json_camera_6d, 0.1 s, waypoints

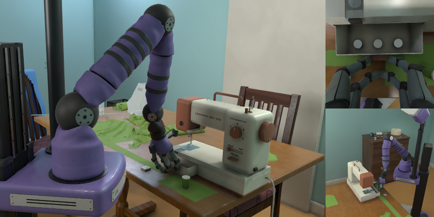R 16 237 1240, 20 89 42, 67 19 -72, 36, tips 19 -26 146, 18 26 146, -18 6 141, -18 -6 141. Camera 534, 3 -98 -22
{"arm": {"position": [0.016, 0.237, 1.240], "rotation": [0.716, -0.424, 0.555, 0.669, 0.186, -0.720], "gripper": 0.036, "thumb": [0.019, -0.026, 0.146], "index": [0.018, 0.026, 0.146], "middle": [-0.018, 0.006, 0.141], "ring": [-0.018, -0.006, 0.141]}}

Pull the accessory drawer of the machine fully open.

{"arm": {"position": [0.007, 0.237, 1.232], "rotation": [0.722, -0.391, 0.570, 0.669, 0.185, -0.720], "gripper": 0.021, "thumb": [0.019, -0.010, 0.141], "index": [0.018, 0.005, 0.139], "middle": [-0.018, 0.005, 0.141], "ring": [-0.018, -0.005, 0.141]}}
